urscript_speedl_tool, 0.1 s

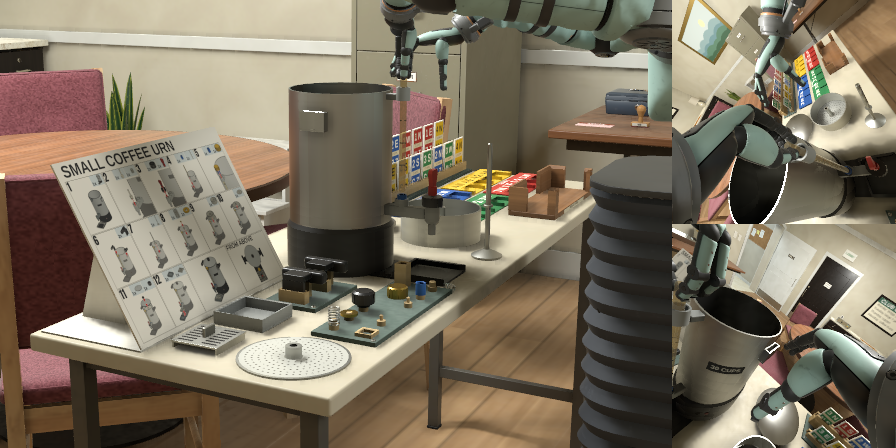R 157 209 2002, -31 93 -19, -93 -25 28, 81, tips 13 -10 103, 18 89 104, 3 90 105. L 119 183 1857, -2 100 3, -2 3 -100, 4, tips 13 -30 105, 21 -48 106, 5 -47 106. Base. Camera 548, 0 24 97, 100 0 0

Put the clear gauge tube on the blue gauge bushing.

speedl(in_tool([0.001, -0.003, -0.003, 0.00, 0.00, 0.00]), a=5) # right
rq_move(0) # right
set_thumb([0.000, 0.000, 0.000]) # right
set_index([0.000, 0.000, 0.000]) # right
set_middle([0.000, 0.000, 0.000]) # right
speedl(in_tool([0.004, 0.002, -0.002, 0.00, 0.00, 0.00]), a=5) # left
rq_move(255) # left
set_thumb([0.000, 0.000, 0.000]) # left
set_index([0.000, 0.000, 0.000]) # left
set_middle([0.000, 0.000, 0.000]) # left
set_base([0.000, 0.000, 0.00])
